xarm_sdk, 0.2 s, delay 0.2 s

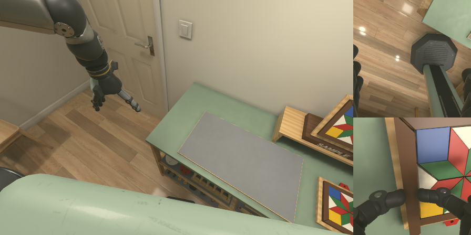R 232 -764 45, 7 16 -99, 37 91 17, 11, tips 0 -16 129, 23 82 143, 0 13 131, -23 82 143. L 426 286 321, 0 0 -100, 0 -100 0, 126, tips 0 76 145, 23 -74 147, 0 -74 147, -23 -74 147. Base. Camera 125 10 733, 57 10 -82, 17 -99 0
right.set_servo_cartesian([232.2, -764.2, 44.5, 170.1, 0.4, 157.7])
right.set_gripper_position(75)
right.move_thumb(0.0, -16.1, 128.9)
right.move_index(23.0, 81.9, 142.7)
right.move_middle(0.0, 12.8, 130.8)
right.move_ring(-23.0, 81.8, 143.0)
left.set_servo_cartesian([426.4, 286.4, 321.2, -180.0, 0.1, 0.0])
left.set_gripper_position(850)
left.move_thumb(0.0, 75.7, 144.9)
left.move_index(23.0, -74.1, 146.5)
left.move_middle(0.0, -74.1, 146.5)
left.move_ring(-23.0, -74.1, 146.5)
base.move(0.0, 0.0, 0.0)

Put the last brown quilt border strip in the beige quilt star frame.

right.set_servo_cartesian([232.2, -763.5, 43.0, 169.7, 0.3, 158.0])
right.set_gripper_position(0)
right.move_thumb(0.0, -12.4, 126.9)
right.move_index(23.0, 82.7, 142.8)
right.move_middle(0.0, 6.8, 127.8)
right.move_ring(-23.0, 81.7, 143.0)
left.set_servo_cartesian([426.6, 286.2, 321.2, -180.0, 0.1, 0.0])
